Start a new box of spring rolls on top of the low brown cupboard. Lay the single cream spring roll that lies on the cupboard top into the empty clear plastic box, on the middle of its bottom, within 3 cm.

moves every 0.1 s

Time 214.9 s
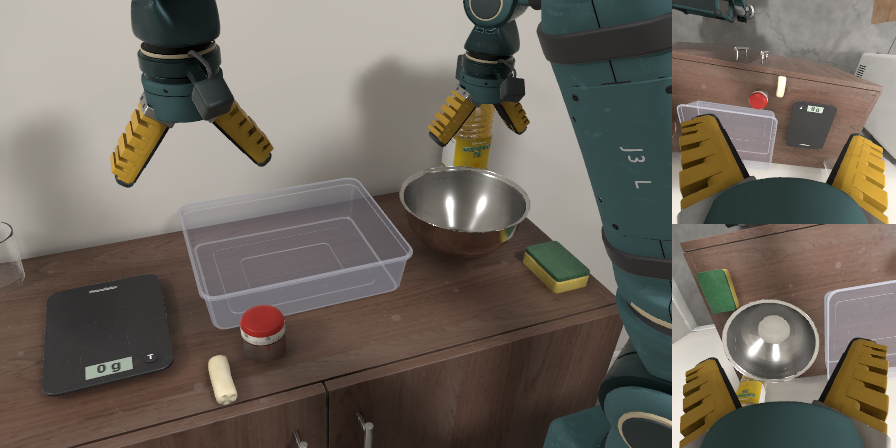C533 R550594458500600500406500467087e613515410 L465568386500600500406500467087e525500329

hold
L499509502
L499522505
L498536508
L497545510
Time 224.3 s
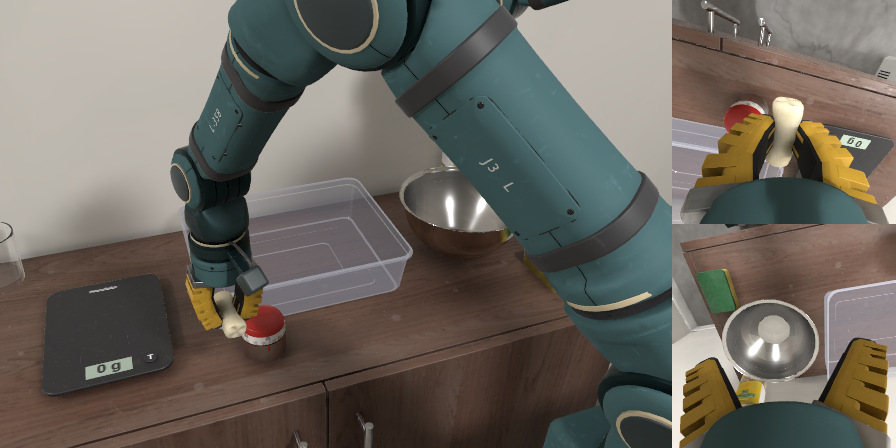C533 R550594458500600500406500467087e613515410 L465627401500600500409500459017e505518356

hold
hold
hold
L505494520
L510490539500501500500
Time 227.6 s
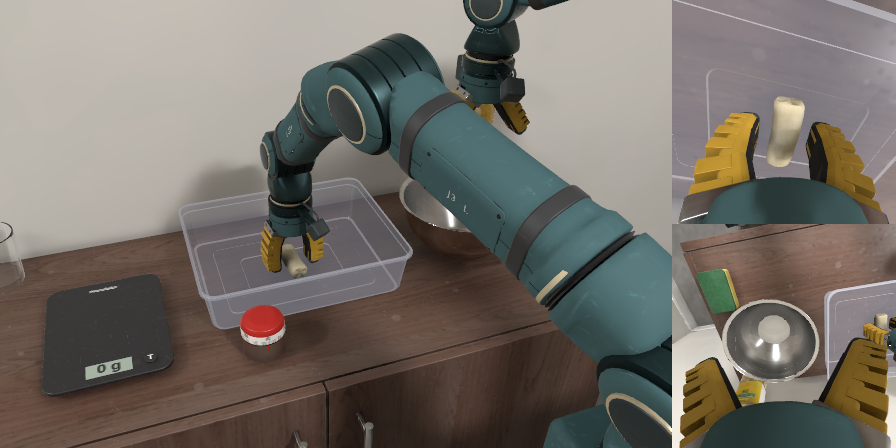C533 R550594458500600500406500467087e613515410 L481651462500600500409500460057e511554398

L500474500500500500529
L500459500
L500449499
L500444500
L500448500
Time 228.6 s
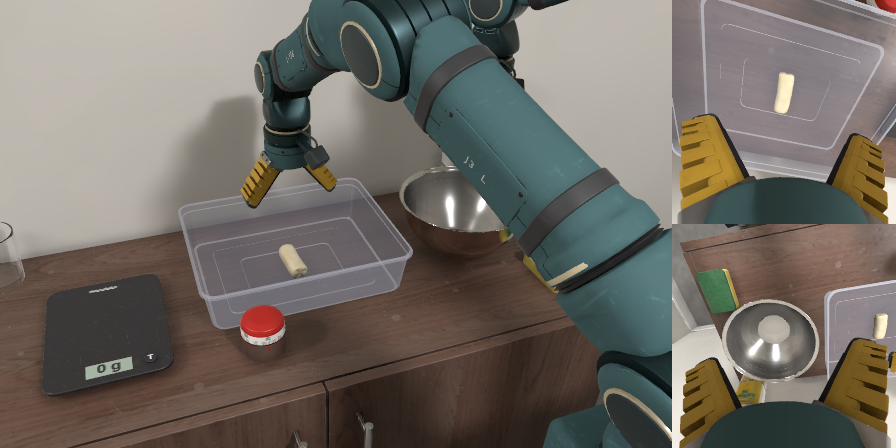C533 R550594458500600500406500467087e613515410 L481621462500600500409500460087e514538392

hold
hold
hold
hold
hold
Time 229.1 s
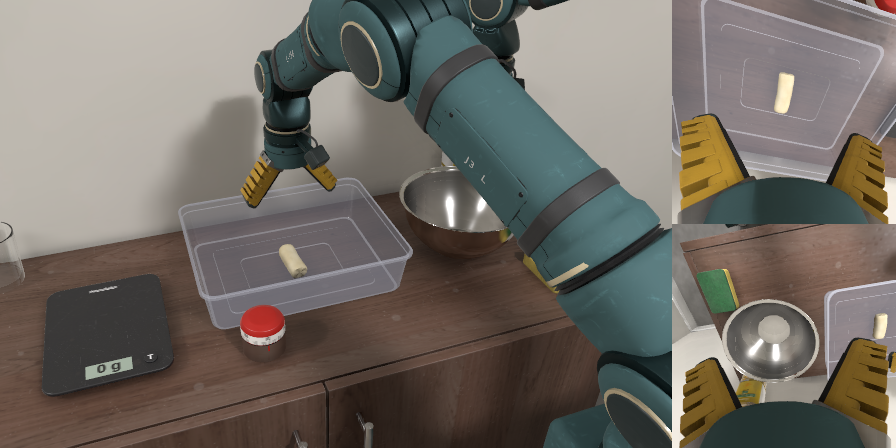C533 R550594458500600500406500467087e613515410 L481621462500600500409500460087e514538392

hold
hold
hold
hold
hold
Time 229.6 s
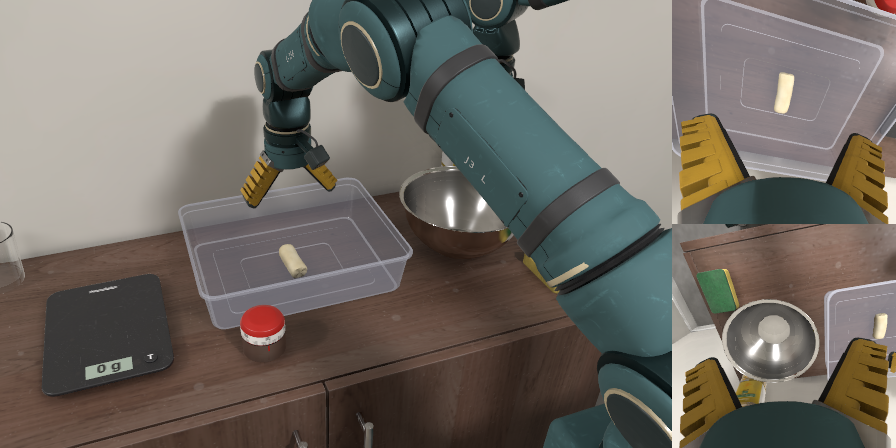C533 R550594458500600500406500467087e613515410 L481621462500600500409500460087e514538392

done
